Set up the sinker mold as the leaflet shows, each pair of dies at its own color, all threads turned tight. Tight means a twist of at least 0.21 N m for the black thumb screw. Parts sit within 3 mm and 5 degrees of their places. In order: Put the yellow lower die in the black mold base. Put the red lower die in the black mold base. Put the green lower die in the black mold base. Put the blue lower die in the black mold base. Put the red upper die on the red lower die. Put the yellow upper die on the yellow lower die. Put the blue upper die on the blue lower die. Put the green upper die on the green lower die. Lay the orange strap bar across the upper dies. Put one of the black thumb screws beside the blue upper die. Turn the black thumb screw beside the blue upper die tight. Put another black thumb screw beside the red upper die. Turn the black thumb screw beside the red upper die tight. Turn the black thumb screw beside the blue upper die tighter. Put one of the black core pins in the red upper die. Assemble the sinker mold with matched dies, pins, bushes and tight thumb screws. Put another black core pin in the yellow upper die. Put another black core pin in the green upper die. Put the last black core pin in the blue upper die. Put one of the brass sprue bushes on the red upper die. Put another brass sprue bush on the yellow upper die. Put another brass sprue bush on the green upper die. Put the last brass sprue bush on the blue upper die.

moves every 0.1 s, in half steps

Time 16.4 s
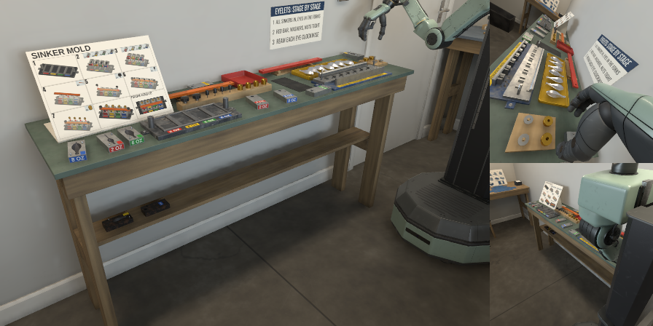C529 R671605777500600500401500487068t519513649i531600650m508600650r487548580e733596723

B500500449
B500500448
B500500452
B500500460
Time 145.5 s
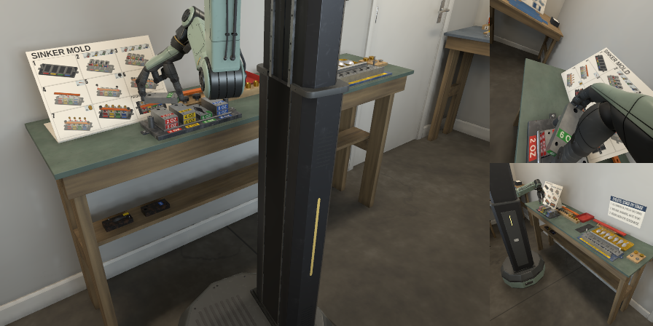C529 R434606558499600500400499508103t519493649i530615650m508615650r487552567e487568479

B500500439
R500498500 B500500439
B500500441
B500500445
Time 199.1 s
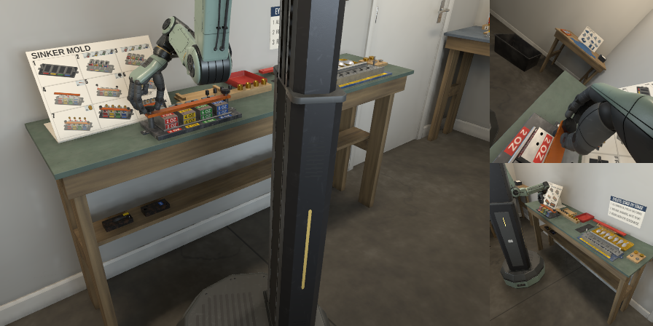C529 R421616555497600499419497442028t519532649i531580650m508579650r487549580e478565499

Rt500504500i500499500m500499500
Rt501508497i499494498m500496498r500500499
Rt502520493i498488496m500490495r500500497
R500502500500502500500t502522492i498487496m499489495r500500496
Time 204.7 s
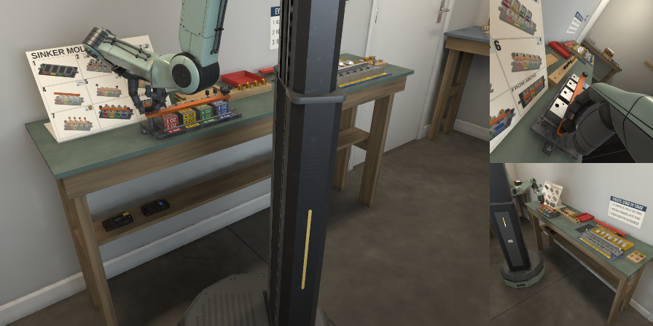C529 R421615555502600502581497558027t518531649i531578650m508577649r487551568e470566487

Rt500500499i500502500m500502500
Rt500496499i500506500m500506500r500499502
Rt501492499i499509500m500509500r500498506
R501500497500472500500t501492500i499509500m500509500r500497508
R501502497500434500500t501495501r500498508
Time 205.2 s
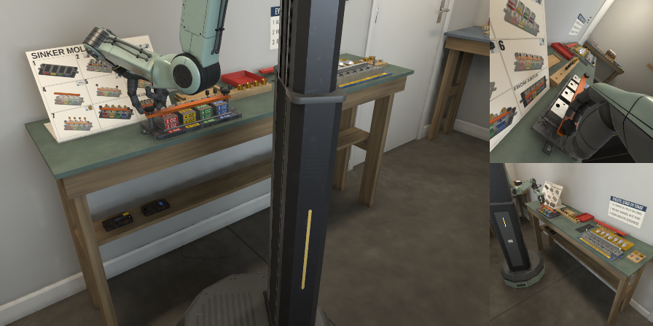C529 R421615555502600502576497565042t519525648i531586650m508586650r487549573e472567485

R501502497500416500500t500499501r500499506
R504500498500414500500m500501500
R502500499501418502500
R500500500501426502500
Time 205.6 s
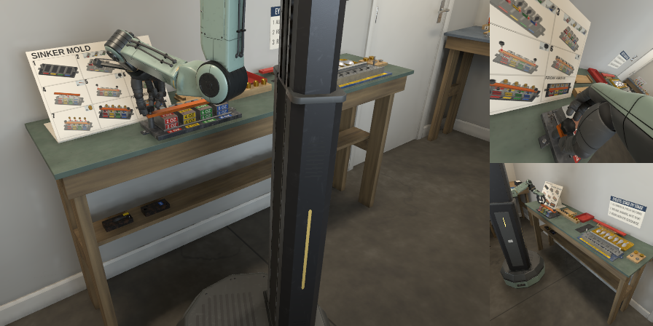C529 R421616555502600502530497595046t519523649i531589650m508588650r487548579e489569475

R500500500501432502500r500500501
R502500499501438502500
R502500499501446502500
R502500499501448502500
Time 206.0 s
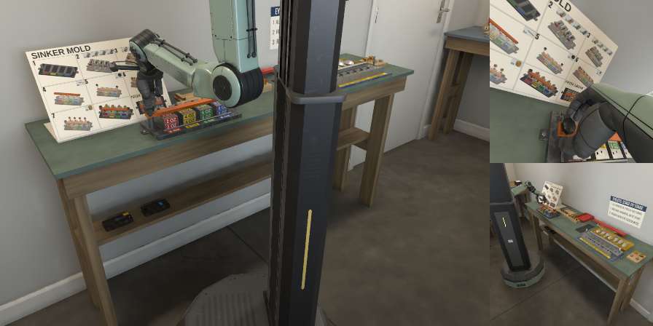C529 R421616555500600502475498597046t519523649i531589650m508588650r487548580e496568467

R500500500500448500500
R500502500500450500500
R500500500499452503500
R503500501499452503500
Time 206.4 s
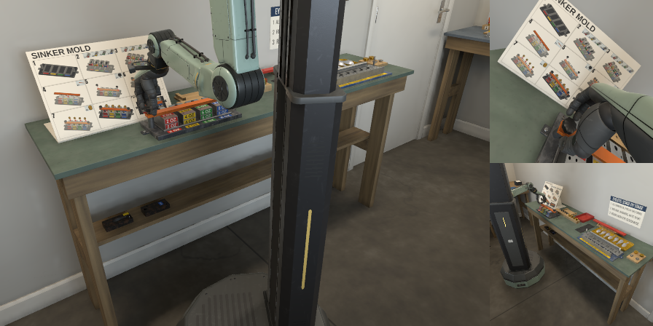C529 R421616555499600502444498583046t519523649i531589650m508588650r487548580e496568464

R503500501500452500500
R501500502500450500500
R499500503500448500500
R501498502500448500500
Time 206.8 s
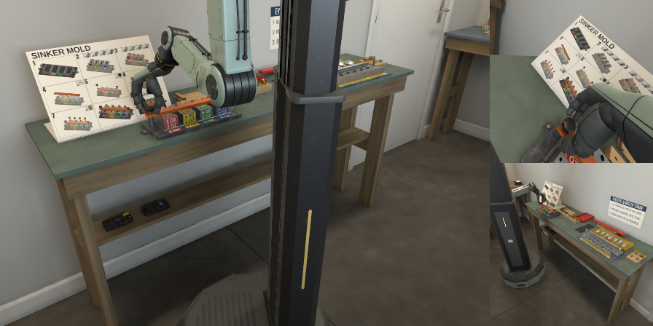C529 R421616555498600502414497551046t519523649i531589650m508588650r487548580e492568468

R500500500500442500500
R500500500500436500500
R501500502499428498500
R501500502497420499500
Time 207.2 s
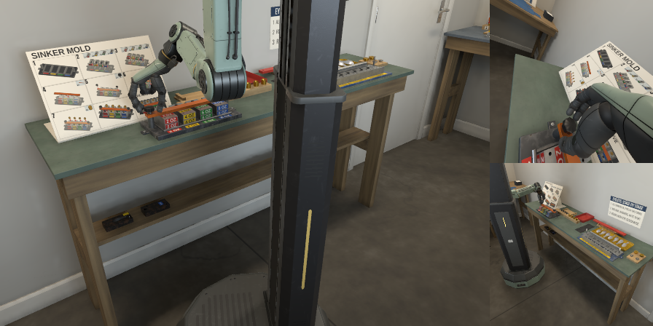C529 R421616555497600501400497504046t519523649i531589650m508588650r487548580e486569479

R499500503497416499500
R499500503499412498500
R500500500499428498500
R500498500497464499500
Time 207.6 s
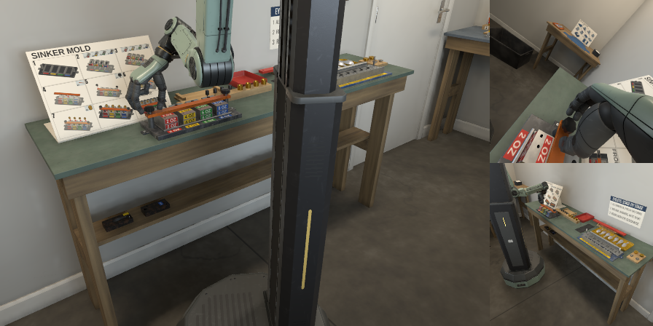C529 R421616555497600499416497446046t519523649i531589650m508588650r487548580e479566497

R499500498497490499500
R501500497
hold
hold
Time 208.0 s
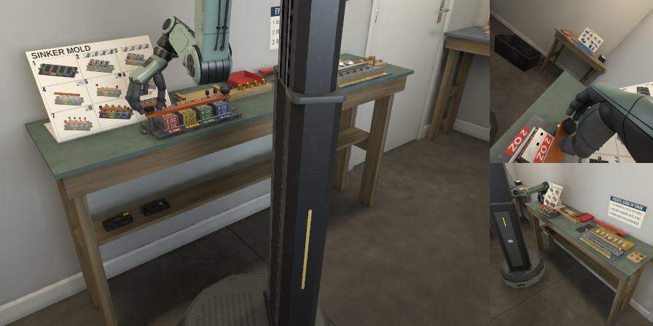C529 R421616555497600498419497442046t519523649i531589650m508588650r487548580e478565499

Rt500502500i500499500m500499500
Rt500506500i500495500m500496500
Rt500509500i500492500m500492500
Rt500511500i500490500m500490500
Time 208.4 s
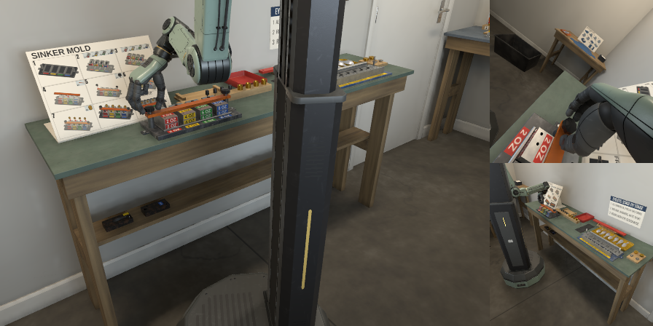C529 R421616555497600498419497442037t519529649i531584650m508584650r487548580e478565499

Rt500510500i500489500m500489500
Rt501507498i500496499m500497499r500501499
Rt502518494i499492497m500493497r500500497
Rt503530488i498486495m500488494r500500496
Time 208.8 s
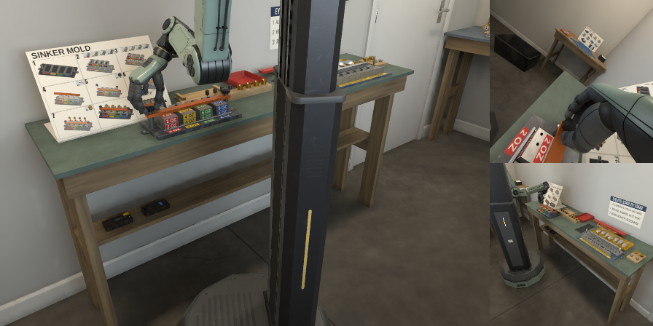C529 R421616555497600498419497442025t520534649i531579650m508578650r487548579e478565499

R500500500500504500500t504532488i498485495m500486494
R499498498500526500500t504532488i498483495m499485494r500500496
R499498498502552499500
R499498498502566499500i497483495r500500497
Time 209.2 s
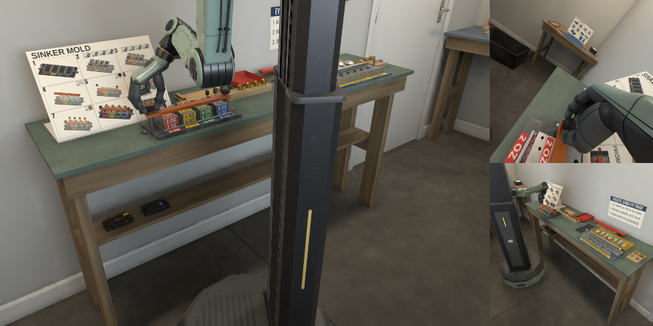C529 R421616555498600498411497454022t520536648i532578650m508577649r487548574e481567493

R499498498500566500500r500501497
R500498500501540502500
R500498500501514502500r500501497
hold
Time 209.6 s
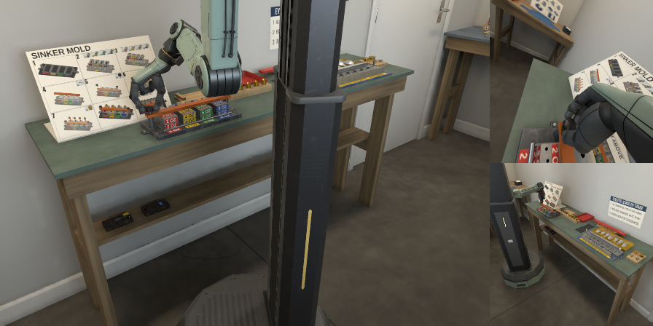C529 R421616555497600499400497491022t519536648i531578650m507577649r487549571e485568484

Rm500487494r500501497
R500498500502502499500
R500500500502526499500t503531489i497484495m500487495r500502499
R500500500500552500500
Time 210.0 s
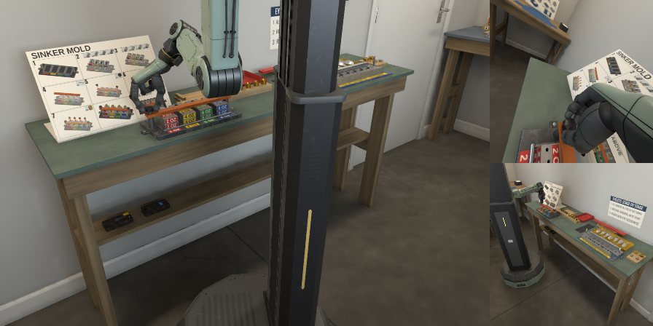C529 R421616555497600500400497499022t520536648i531578650m507577649r487551568e486568481

R500498500500566500500
R500500500502568499500
R501500502502562499500t503529489m500488495r500500499
R501500502501556502500
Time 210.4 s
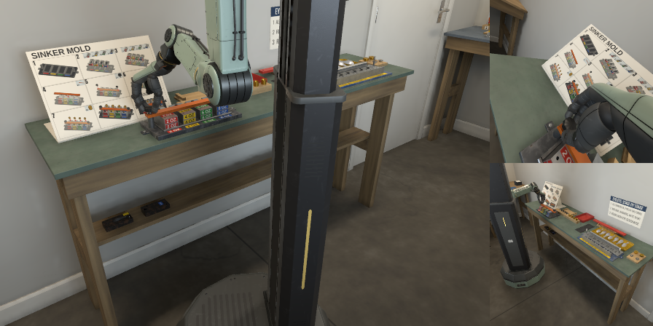C529 R421616555498600501412498547022t520536648i531578650m507577649r487552568e491568469

R501498502503544501500t502528490i498484495
R501498502502522499500
hold
Rt502527490i498485495
